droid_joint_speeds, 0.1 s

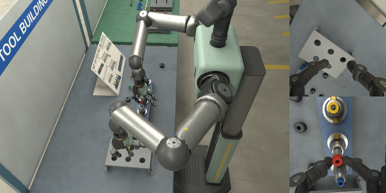R joints 90 23 -110 112 -71 -7 -1, 424 -72 181, -1 1 -100, -100 2 1, 14, tips 0 -17 145, 23 87 141, 0 15 147, -23 87 141. L joints 122 63 -124 118 -78 9 -7, 452 351 315, 1 0 -100, 85 52 1, 32, tips 0 26 145, 23 -103 129, 0 -24 146, -23 -102 129. Torso joints 901. Base. Camera 259 891 1346, 9 -65 -75, -99 -9 -5

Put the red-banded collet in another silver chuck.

[-0.03, 0.00, -0.01, 0.01, 0.01, -0.04, 0.00, 1.00, 0.000, 0.000, 0.000, 0.000, 0.000, 0.000, 0.000, 0.000, 0.000, 0.000, 0.000, 0.000, 0.00, 0.00, 0.00, 0.01, 0.00, 0.00, 0.00, 0.74, 0.000, 0.000, 0.000, 0.000, 0.000, 0.000, 0.000, 0.000, 0.000, 0.000, 0.000, 0.000, 0.000, 0.000, 0.000, 0.00]
